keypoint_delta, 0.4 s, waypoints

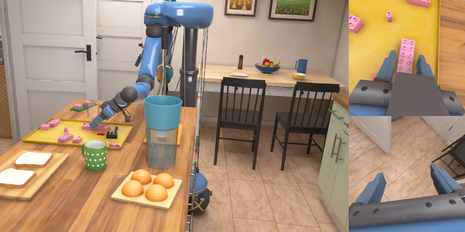R -253 499 2871, -36 68 64, 62 -34 71, 94. L -348 562 1536, -74 67 6, 9 0 100, 46. Base. Camera 599, 1 32 95, 100 -5 0

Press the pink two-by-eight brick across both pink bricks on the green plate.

R500500500 L498509500496500460503500540 B500500500
